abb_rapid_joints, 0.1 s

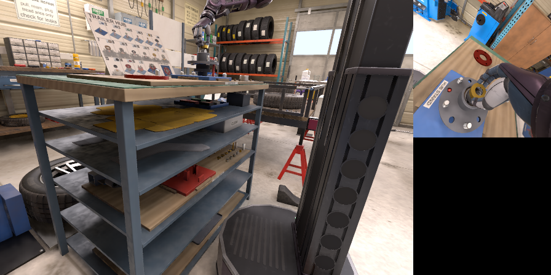R joints 72 61 -93 102 107 -46 -40, 437 -167 1019, -13 4 -99, 35 94 -1, 31, tips 13 17 105, 21 60 105, 5 61 105, -9 36 47, -18 35 43. Torso joints 821. Base. Camera 131 707 891, 28 -91 -30, -95 -31 5
MoveAbsJ [71.9,60.7,-93.3,101.6,107.4,-46.1,-39.8], vmax, fine, tool0;
g_MoveTo 30.5;
Set_thumb [12.5,17.4,104.5];
Set_index [20.5,60.4,105.4];
Set_middle [4.8,60.6,105.3];
Set_ring [-8.5,35.6,47.3];
Set_little [-18.2,34.8,43.1];
Set_torso [821.0];
Set_base [0.0,0.0,0.0];

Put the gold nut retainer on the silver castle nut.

MoveAbsJ [71.6,60.7,-93.2,101.2,107.6,-46.1,-40.3], vmax, fine, tool0;
g_MoveTo 15.6;
Set_thumb [14.4,33.3,100.5];
Set_index [19.5,52.9,104.0];
Set_middle [4.8,53.8,103.4];
Set_ring [-8.6,35.8,47.1];
Set_little [-18.2,34.7,42.4];
Set_base [0.0,0.1,0.0];
